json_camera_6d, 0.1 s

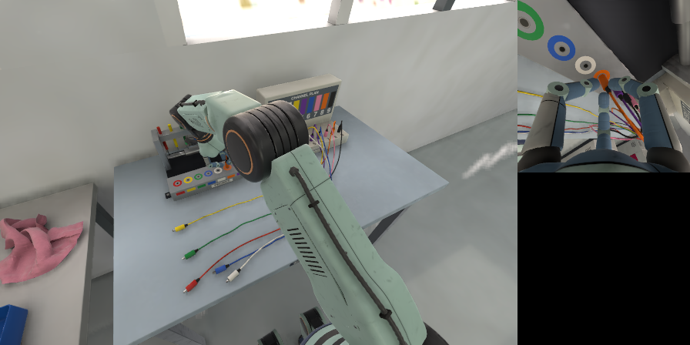R -130 -41 789, 26 49 83, 70 -69 19, 17, tips 0 -16 144, 13 9 144, -15 9 145. Base. Camera 631, 0 -69 -73
{"arm": {"position": [-0.130, -0.041, 0.789], "rotation": [-0.665, -0.537, 0.519, 0.702, -0.687, 0.188], "gripper": 0.017, "thumb": [0.000, -0.016, 0.144], "index": [0.013, 0.009, 0.144], "middle": [-0.015, 0.009, 0.145]}, "base": [0.000, 0.000, 0.000]}

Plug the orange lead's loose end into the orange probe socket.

{"arm": {"position": [-0.149, -0.038, 0.756], "rotation": [-0.665, -0.537, 0.518, 0.722, -0.639, 0.265], "gripper": 0.017, "thumb": [0.000, -0.016, 0.144], "index": [0.014, 0.009, 0.144], "middle": [-0.016, 0.009, 0.145]}, "base": [0.000, 0.000, 0.000]}
